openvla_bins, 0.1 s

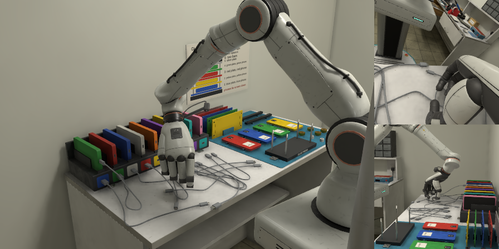R 6 183 1101, 12 93 34, 7 33 -94, 12, tips 24 43 155, 25 91 156, 9 62 106, -14 57 94, -30 56 85. Base. Camera 572, -2 -94 -34

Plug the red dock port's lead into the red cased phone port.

133 134 129 128 128 128 23 128 128 128 128 128 128 128 128 128 128 128 128 128 128 128 128 128 128
